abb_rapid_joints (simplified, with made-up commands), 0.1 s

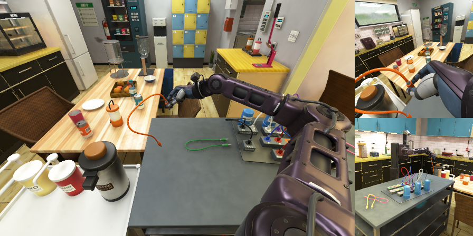R joints 88 85 -81 103 108 -39 45, 515 -306 301, 22 75 -63, 96 -28 0, 2, tips 13 29 105, 13 51 105, 6 37 52, -8 36 47, -18 35 43. Torso joints 721. Base. Head -37 38. Camera 120 -55 595, 63 -47 -62, -60 -80 0
MoveAbsJ [87.7,85.0,-80.9,102.7,107.7,-38.6,44.9], v10, fine, tool0;
g_MoveTo 2.3;
Set_thumb [13.1,29.2,104.6];
Set_index [13.0,50.8,105.5];
Set_middle [5.7,37.4,52.4];
Set_ring [-8.5,35.9,47.0];
Set_little [-18.1,34.9,42.7];
Set_torso [721.1];
Set_base [0.0,0.0,0.0];
Set_head [-36.8,38.0];

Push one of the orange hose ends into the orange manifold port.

MoveAbsJ [87.6,84.8,-80.9,102.7,107.6,-38.5,45.1], v20, fine, tool0;
g_MoveTo 0.0;
Set_thumb [15.5,42.4,100.3];
Set_index [15.0,38.4,101.4];
Set_middle [5.7,37.5,52.3];
Set_ring [-8.8,35.4,46.7];
Set_little [-17.8,34.9,42.7];
Set_head [-36.9,38.0];
